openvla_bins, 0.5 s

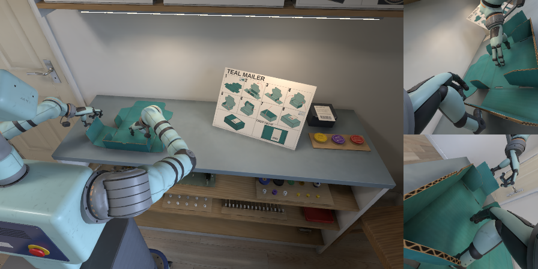R -304 5 1141, 4 57 82, -95 -22 21, 81, tips 14 -8 102, 18 84 105, 3 90 105. L -516 -63 1110, 18 58 79, -71 63 -30, 30, tips 13 -10 91, 13 -69 92, 5 -36 63. Base. Camera 820, -1 -71 -71

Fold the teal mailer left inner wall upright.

128 128 128 128 128 128 216 128 128 128 128 128 128 128 128 128 128 128 128 128 128 128 96 127 127 129 128 128 128 128 128 128 128 128 128
